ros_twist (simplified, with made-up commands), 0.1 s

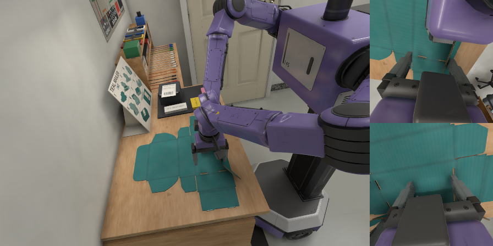R 495 28 17, 22 -1 -98, -5 -100 0, 94. L 490 152 56, 5 -1 -100, -100 6 -5, 94. Base. Camera 552 579 642, 0 -74 -67, -98 13 -15

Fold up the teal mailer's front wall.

right_twist: {linear: {x: 0.000, y: 0.000, z: 0.000}, angular: {x: 0.00, y: 0.00, z: 0.00}}
right_gripper: {position: 0.094}
left_twist: {linear: {x: -0.072, y: 0.141, z: -0.019}, angular: {x: 0.04, y: 0.08, z: -0.07}}
left_gripper: {position: 0.094}
cmd_vel: {linear: {x: 0.000, y: 0.000}, angular: {z: 0.00}}
